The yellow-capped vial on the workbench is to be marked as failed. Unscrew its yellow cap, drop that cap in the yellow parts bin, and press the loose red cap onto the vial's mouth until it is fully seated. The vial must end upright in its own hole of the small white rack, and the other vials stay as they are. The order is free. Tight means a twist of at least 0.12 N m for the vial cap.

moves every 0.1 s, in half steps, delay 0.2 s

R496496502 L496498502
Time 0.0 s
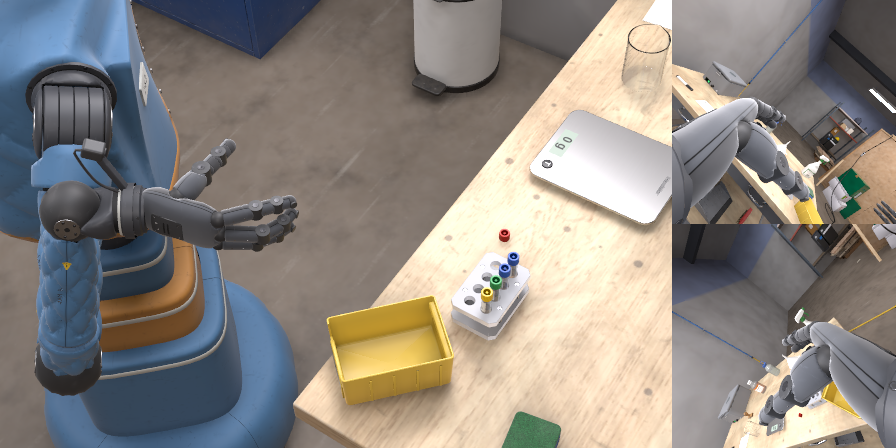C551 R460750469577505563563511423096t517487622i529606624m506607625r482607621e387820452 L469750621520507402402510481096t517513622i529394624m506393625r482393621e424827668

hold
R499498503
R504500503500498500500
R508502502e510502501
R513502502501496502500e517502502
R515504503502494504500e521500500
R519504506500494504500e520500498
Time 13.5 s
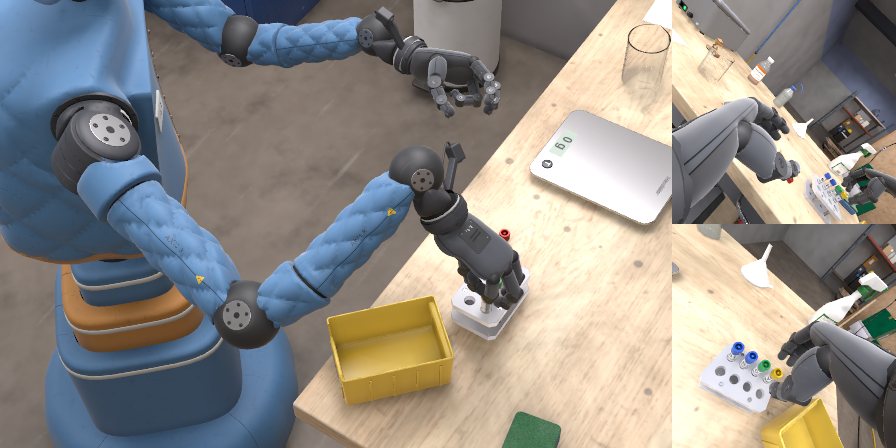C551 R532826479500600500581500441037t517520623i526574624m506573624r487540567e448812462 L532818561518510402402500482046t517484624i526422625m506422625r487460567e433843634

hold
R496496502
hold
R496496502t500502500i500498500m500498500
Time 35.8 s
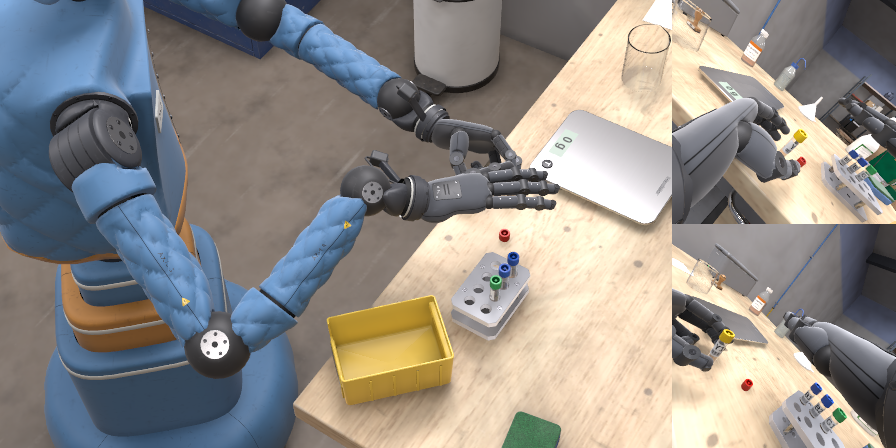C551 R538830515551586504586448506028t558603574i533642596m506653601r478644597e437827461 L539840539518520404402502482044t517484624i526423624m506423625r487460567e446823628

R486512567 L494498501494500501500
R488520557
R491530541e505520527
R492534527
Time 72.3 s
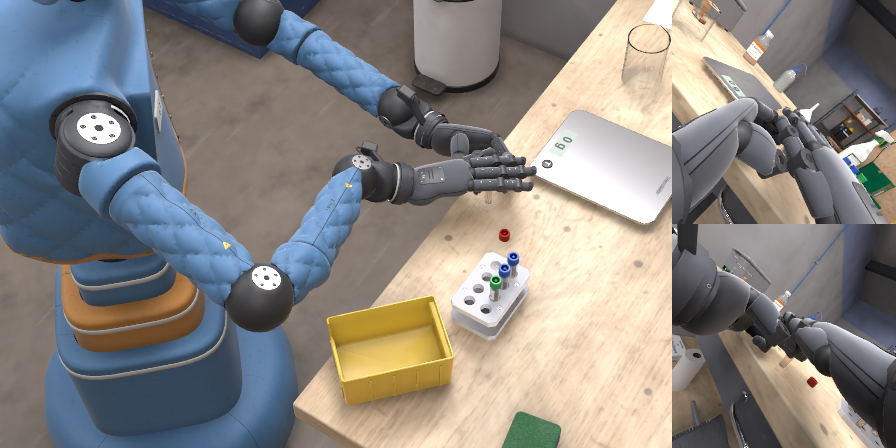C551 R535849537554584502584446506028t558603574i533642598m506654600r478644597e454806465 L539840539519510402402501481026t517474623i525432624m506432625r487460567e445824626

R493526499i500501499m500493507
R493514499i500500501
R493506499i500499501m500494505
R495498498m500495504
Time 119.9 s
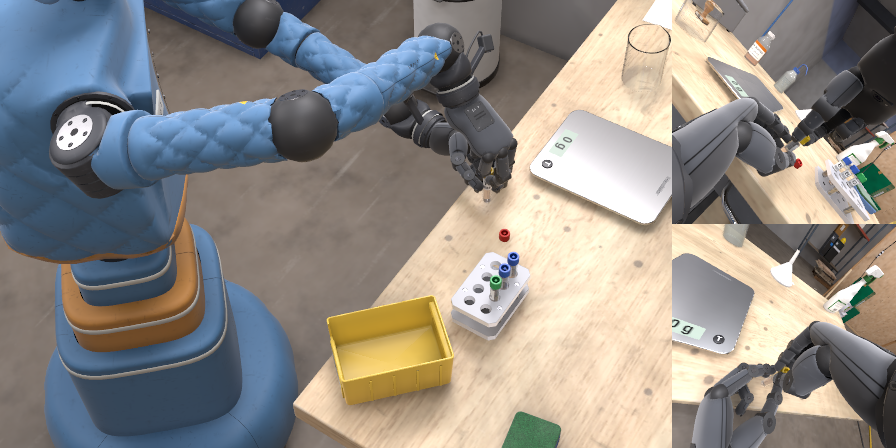C551 R539831539500600500559500419005t517534623i524552624m506559624r486543557e471764503 L538840540519510402402500481012t517470623i524442625m506442625r487460566e444827628

Rt504529487i499489495m500483491 Lt503472489i499512494m500511493r500500497
Lt504470487i499515493m500513493r500500497
Rt503527488i499490495m500485492 Lt503478492i499511495m500510495
Rt503524490i499491496m500486493 Lt501493498i500504499m500503499r500500501
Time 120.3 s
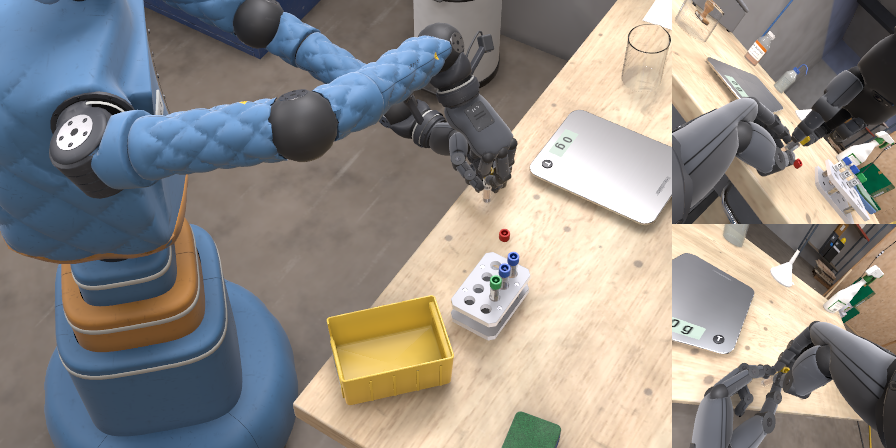C551 R539831539500600500559500419005t517534623i524552624m506559624r486543557e471764503 L538840540519510402402500481008t516468623i524443625m506443624r487460565e444827627

Rt502521492i499492497m500487494 Lt500502500i500499500m500499500r500500502
Rt502520493i499493498m500488495 Lt500502500i500499500m500498500
R497500504t502519493 Lt500502500i500498500m500498500
Rt502518494m500488494 Lt500502500i500498500m500498500
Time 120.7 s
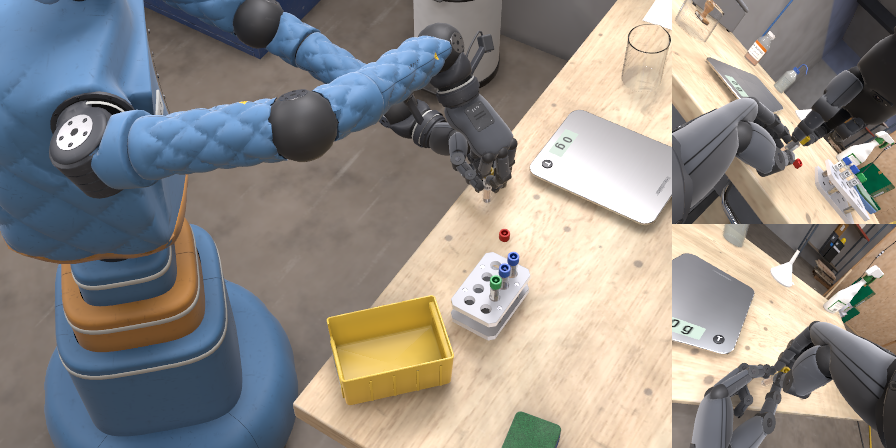C551 R539831539500600500559500419005t517535623i524553624m506559624r486543557e471764503 L538840540519510402402500481010t516468623i524442625m506442624r487460564e444827628

R496500502t502517494i500493497 Lt500503500i500497500m500497500
Li500497500m500497500
Ri500494498m500489495 Li500495500m500496500r500500501
Lt500499501
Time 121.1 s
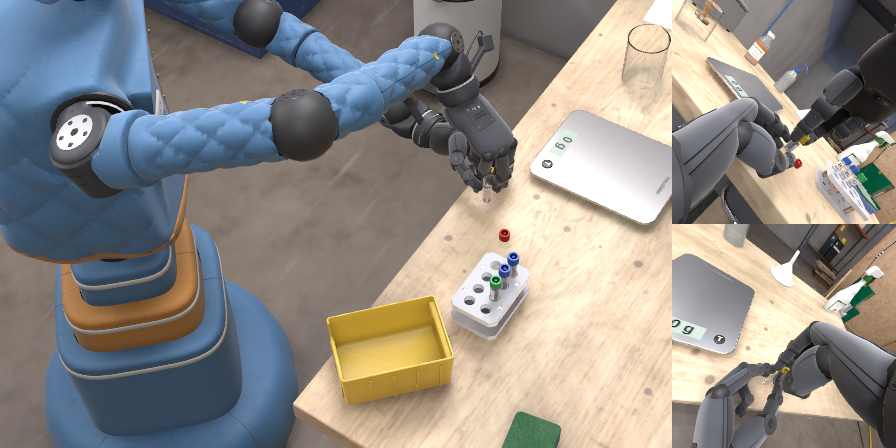C551 R539831539500600500559500419006t517534623i524553624m506559624r486543557e471764504 L538840540519510402402500481016t516471623i525439625m506439624r487460565e444827627

Rt501517494 Lm500498501r500500501
Lt501499501
hold
L496496500
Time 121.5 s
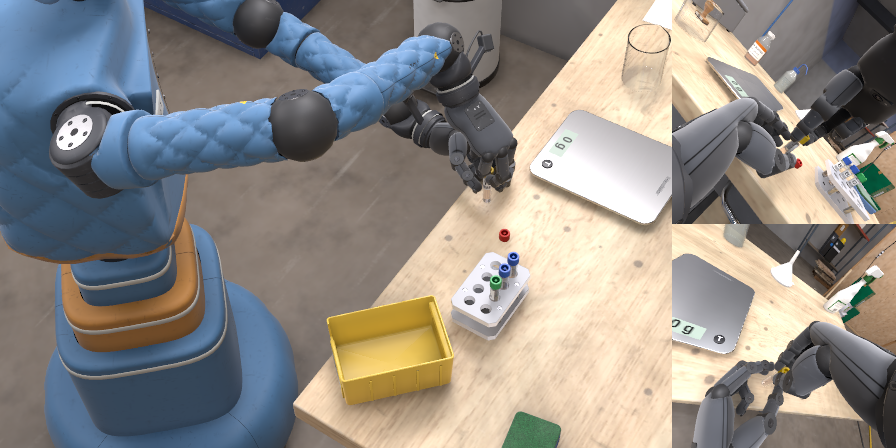C551 R539831539500600500559500419006t517534623i524553625m506559624r486543557e471764504 L538840540519510402402500481021t516472623i525435625m506435624r487460566e444827627

L495494498
L495494498
hold
L496496500
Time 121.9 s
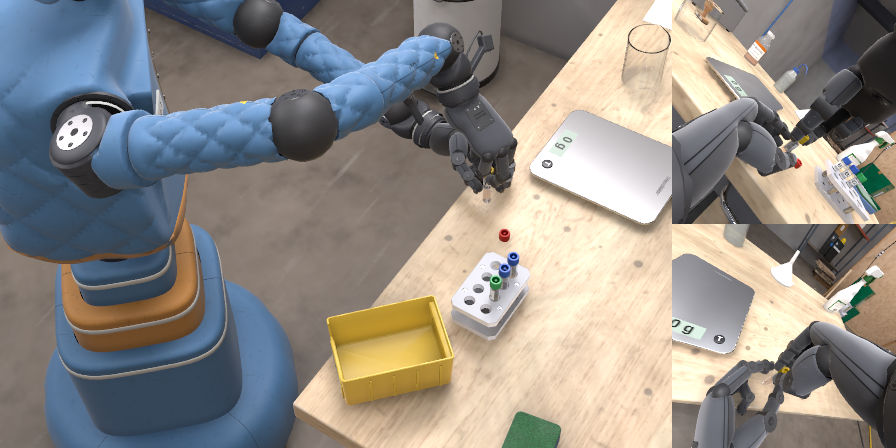C551 R539831539500600500559500419006t517534623i524553625m506559624r486543557e471764504 L538840540519509402402500481021t517471624i525434625m506435625r487460566e444826627

Lt500501500
hold
hold
Rt502524490i499490495m500485492 Lt500494500i500505500m500506500
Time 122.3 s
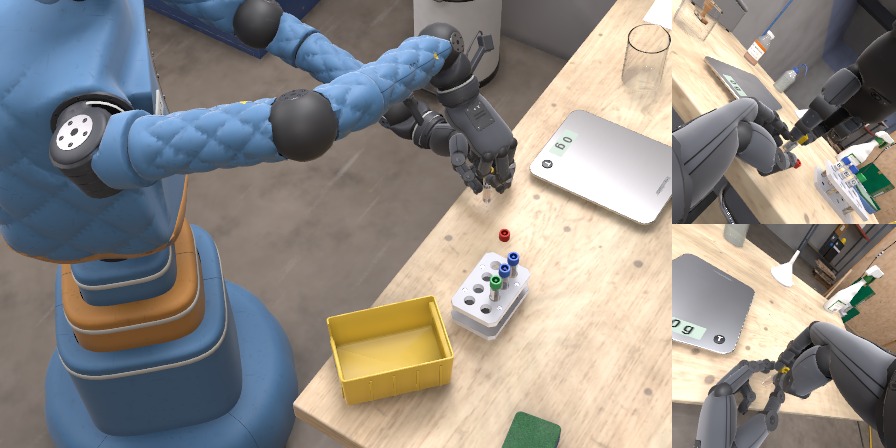C551 R539831539500600500559500419006t517534623i524553625m506559624r486543557e471764504 L538840539519509402402500481021t517472624i525434625m506435625r487460566e444826627

Rt503529487i499488494m500483491 L495496503
Rt503530487i499487494m500482491 Lt500494500i500505500m500506500
Ri499488495 Lt500499500i499505500m500506500
Lt500500499i500505500m500506499
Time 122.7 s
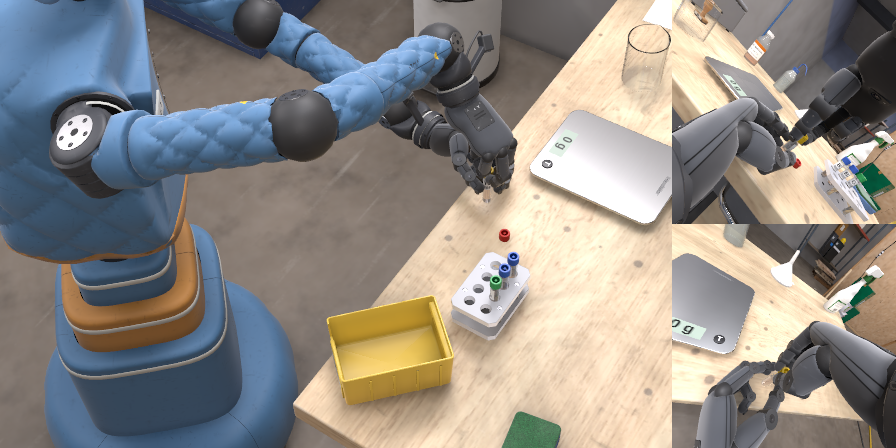C551 R539831539500600500559500419005t517534623i524552624m506559624r486543557e471764504 L538840539519509402402500481014t517469624i525438625m506439625r487460566e444826627

Li499506500m500501499
Lt501491498i500503499m500504498
Lt502479494i499508497m500509496r500500498
Lt503469488i499513494m500515493r500500497
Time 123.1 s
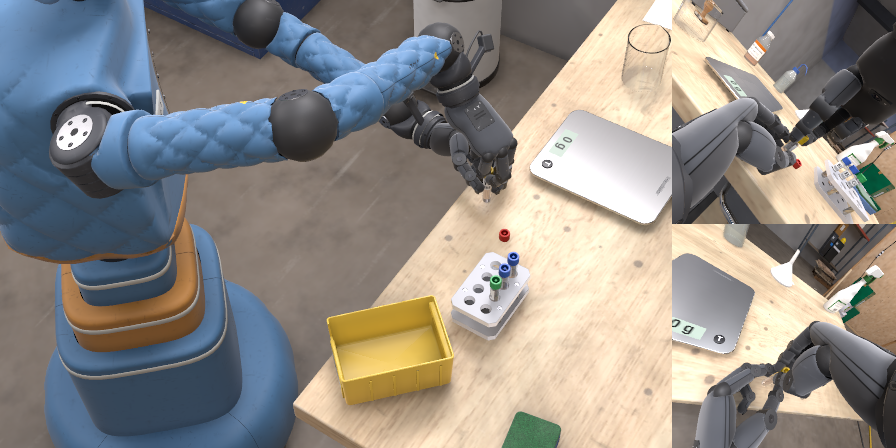C551 R539831539500600500559500419005t517534623i524552624m506559624r486543557e471764504 L539840540519509402402500481011t517470624i524443625m506442625r487460566e444826627

Lt504467485i499515493m500517491r500500497
Li499516493m500517491r500500497
Lt505475488i499515493m500512493r500500497
Rm500480488 Lt504480491i499515493r500500497
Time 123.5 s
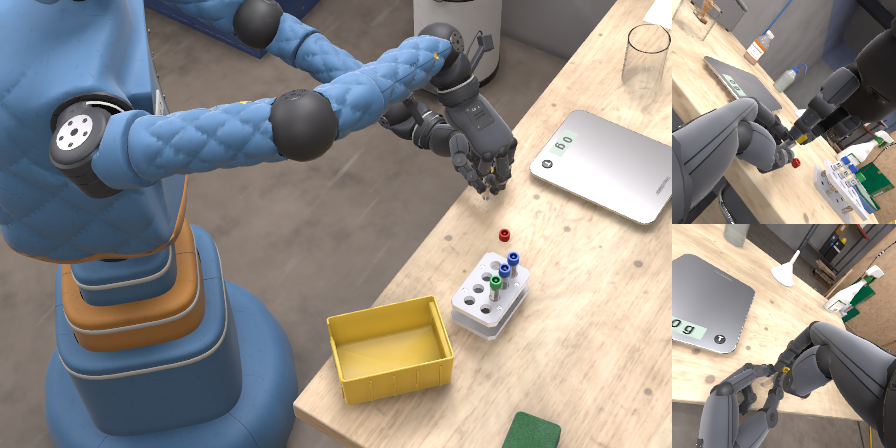C551 R539831540500600501560501420005t517535623i524552624m506559625r486543557e471764504 L538840539519510402402500481000t516457621i524446624m506450622r487460563e444826626

Lr500500497
R497500495497500499500
Li499515494r500499498
hold
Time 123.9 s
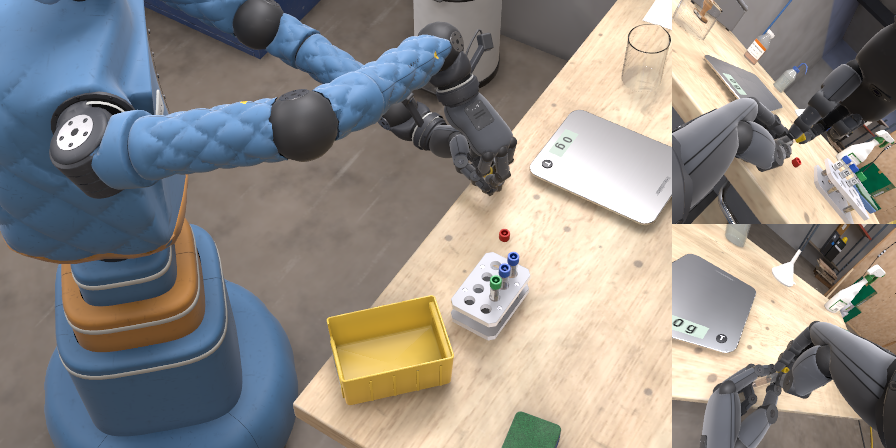C551 R539831540500600501560501420005t516535623i524552624m506560626r486543557e471764504 L538841539519510402402500481000t516457621i524446623m506450622r487460559e444826626

Lm500510495r500499499
Lt505479491i499516493r500499499
Lr500499499
R498500496497476499500 Lt505478490m500510494r500499499
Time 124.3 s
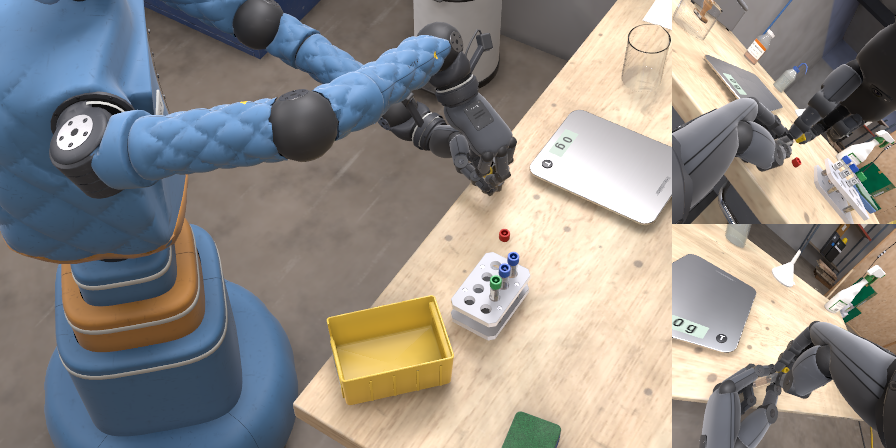C551 R539831540500600501560501420005t516535623i524552624m506559626r486543557e471764504 L538841539519510402402500481000t516457621i524447624m506451622r487459558e444826626

R496500497497432499500t504529487i499490495m500479487 Li499516492
R495502496498402501500e477502415
R494500494500392500500
R495500496499416498500 L497492506t504476488i499513494
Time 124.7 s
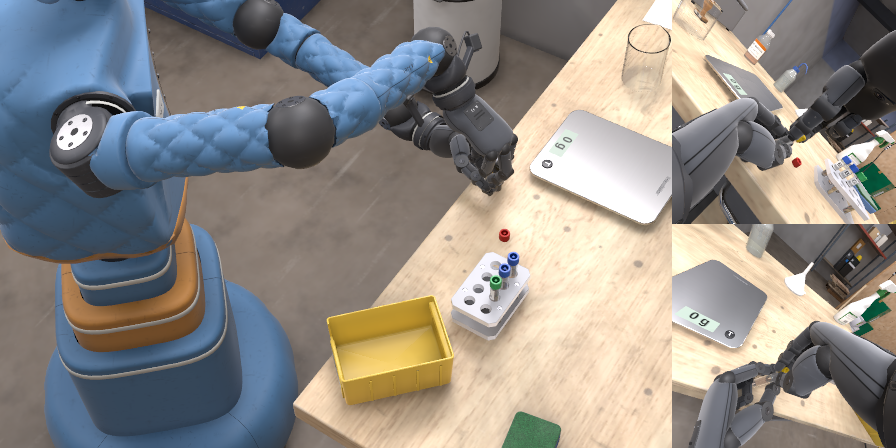C551 R539832540500600501583500444004t517535623i524552624m506559625r486543557e468763492 L538841539519510402402500481000t517457621i524448623m506452622r486457557e444826626

R497500495498460496500
hold
R498500496
R497500495498500501500e503500505
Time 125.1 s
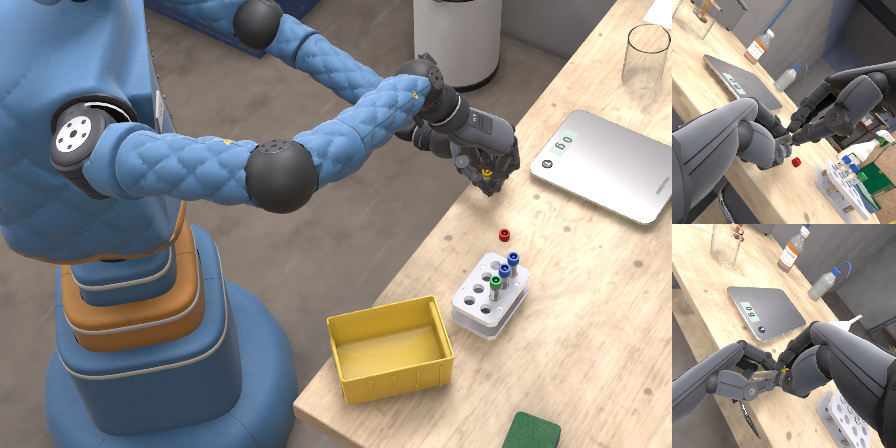C551 R538831540501600501599500488004t518534623i524552624m506558625r486543557e464765483 L538841539519510402402500481000t516457621i524448623m506452622r486457556e444826626

Re503500505
hold
L495496503500500500500
hold
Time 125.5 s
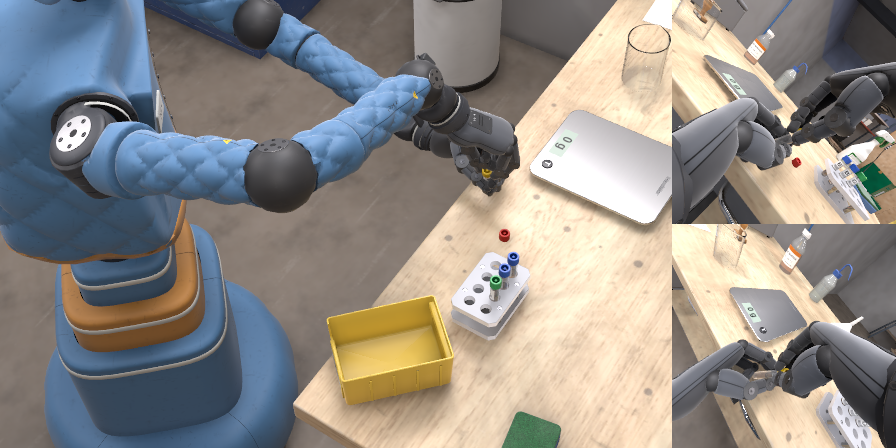C551 R538831541500600501599500489004t519535623i524552624m506558625r486543557e464764483 L538841539519510402402500481000t516457621i524448623m506452622r486457556e444826626

hold
hold
L495496503
Rt501529487i499490496
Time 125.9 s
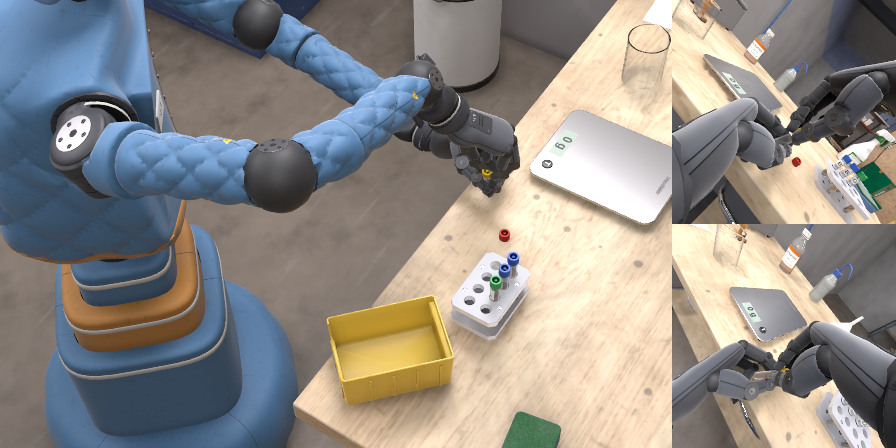C551 R538831540500600501599500489004t518535623i524552624m506558625r486543557e464764483 L538841538519510402402500481000t516456621i524448623m506452622r486457556e444826626

hold
Li499512495m500509495
Rt500527489i499491497m500482489 Lt502484492i499508497m500506497
Rt499523491i500493498m500484490 Lt500497498i500501500m500501500
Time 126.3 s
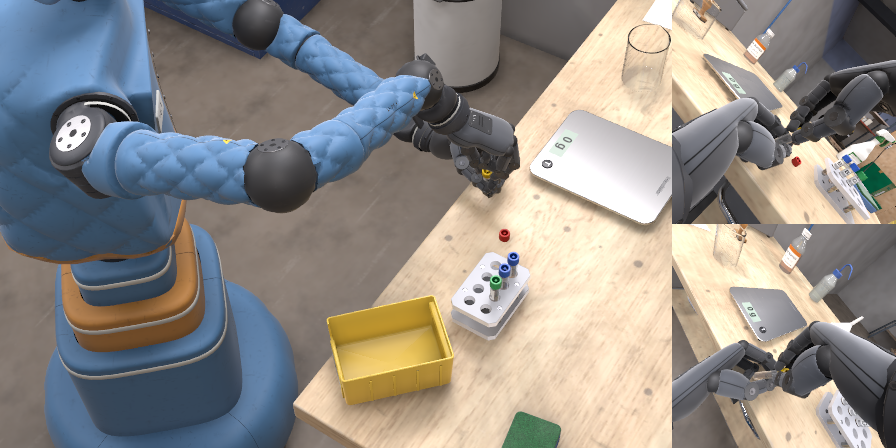C551 R538831540500600501599500489004t518535623i524552624m506558625r486543557e464764483 L538841538519510402402500481000t516456621i524448623m506452622r486457556e444826625

Rt499521492i500495498m500485491 Lt499503499i500498500m500498500
R498500496t499519493i500496498 Lt499503499i500497500m500497500
Rt500518494i500497499m500486492 Lt500503500i500497500m500497500
Rt501517494i500498499 Lt500503500i500497500m500497500
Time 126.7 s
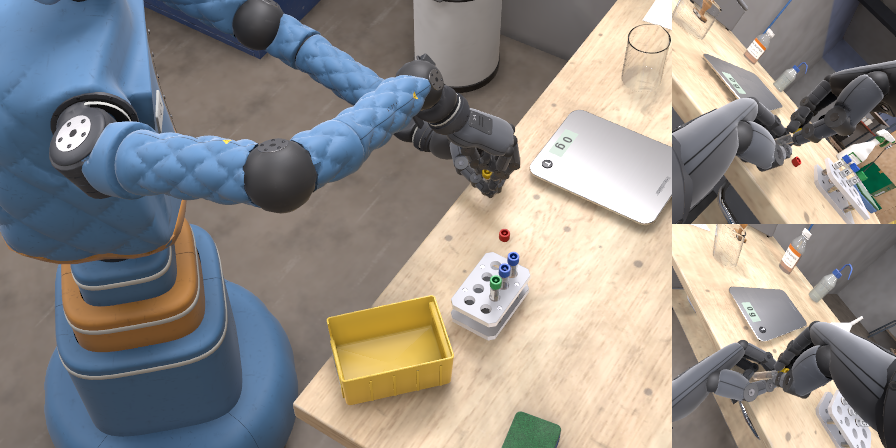C551 R538831540500600501599500489005t516534623i524552624m506559625r486543557e464764483 L538841538519510402402500481000t516459621i524446624m506450622r486457556e444826626

Rt501516495i500498500 Lt500507501i501494500m500491501r500501502
Rm500487493 Lt500514502i501488501m500484502r500501505
Rt501515495 Lt500516502i501485501m500482502r500502506
Lm500487501r500501506
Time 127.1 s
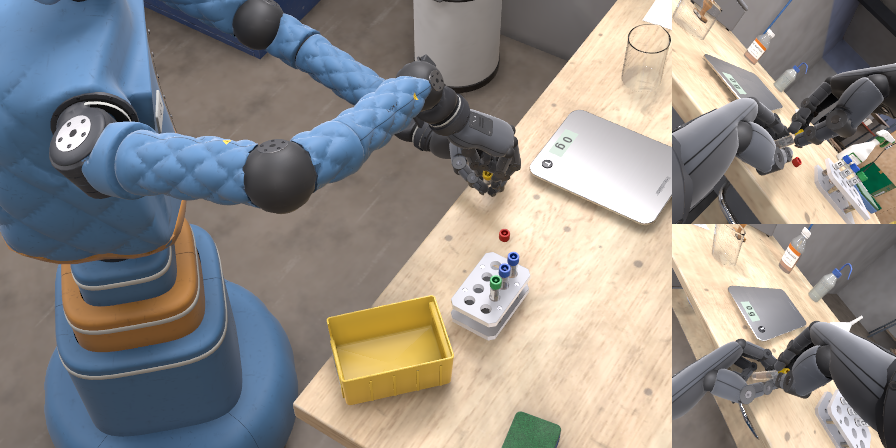C551 R538832540500600500599500489006t516534623i524553624m506559625r486543557e464764483 L538841539519510402402500481003t516463621i525442623m506445623r487458557e444826626

Lr500501505
hold
Lt501501501r500500502
hold
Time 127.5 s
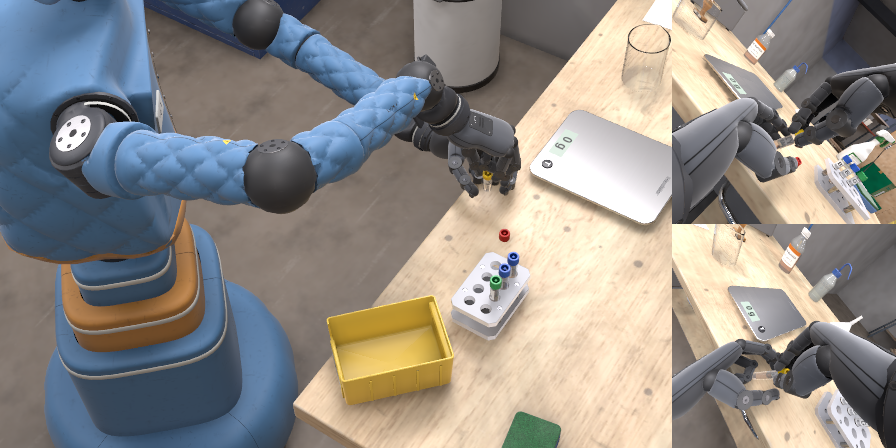C551 R538832540500600501599500489006t516534623i524552624m506559625r486543557e464764483 L538841539519510402402500481035t516479623i526427625m506427625r487460565e444826626

hold
hold
R499496503492504502500t501514496m500488494 L494492506r500500501
R500494504486508503500t501513496i500499499m500489494 L496490509
